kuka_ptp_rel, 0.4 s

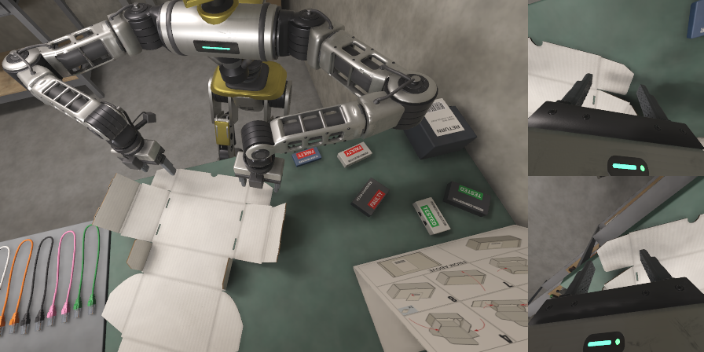R joints 96 48 -93 118 -87 85 -110, 390 -154 49, 5 7 -100, 0 100 7, 80. L joints 99 48 -97 118 -86 83 -110, 391 152 49, 5 -7 -100, 0 100 -7, 80. Torso joints 354. Base. Camera 612 254 641, -38 -15 -91, -19 98 -8

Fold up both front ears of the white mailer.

R: PTP_REL {A1 -2.68, A2 -1.29, A3 -2.77, A4 -0.39, A5 -4.06, A6 -3.12, A7 1.06}
L: PTP_REL {A1 -1.56, A2 -2.12, A3 -4.07, A4 -0.76, A5 -3.24, A6 -3.94, A7 1.39}
SET_torso({t1 -2.2})
